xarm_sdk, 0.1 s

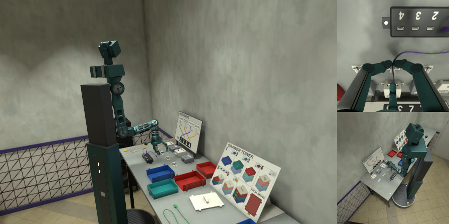R 266 -214 67, 14 -9 -99, 88 46 8, 43, tips 0 -11 153, 9 5 152, -58 34 152. Base. Camera -1131 -1317 825, 80 56 -23, 56 -82 -6
arm.set_servo_cartesian([266.1, -214.1, 66.8, 175.2, 7.9, 116.8])
arm.set_gripper_position(245)
arm.move_thumb(0.0, -10.5, 152.8)
arm.move_index(9.4, 5.4, 152.4)
arm.move_middle(-58.4, 33.7, 152.1)
base.move(0.0, 0.0, 0.0)

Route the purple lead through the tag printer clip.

arm.set_servo_cartesian([271.0, -217.9, 47.7, 175.9, 7.1, 116.9])
arm.set_gripper_position(243)
arm.move_thumb(0.0, -10.4, 152.7)
arm.move_index(9.0, 5.4, 152.3)
arm.move_middle(-57.9, 33.4, 152.3)
